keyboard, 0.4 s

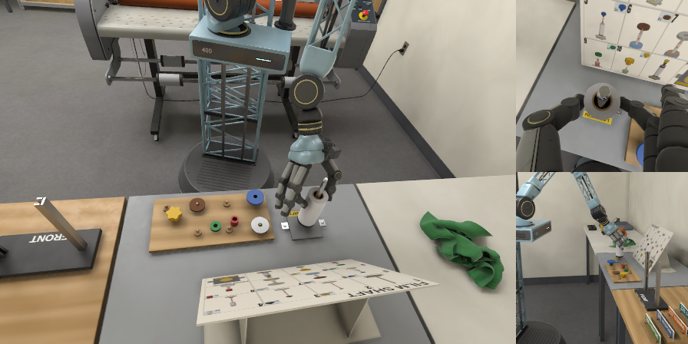R 219 556 406, 22 81 -55, -93 0 -37, 52, tips 0 -39 176, 30 107 171, 0 36 178, -30 96 176. Base. Camera 701, 8 75 65, 99 -11 0

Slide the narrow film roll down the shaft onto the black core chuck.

> z11 thumb 0 -8 0 index 0 5 -4 middle 0 8 0 ring 0 8 -5
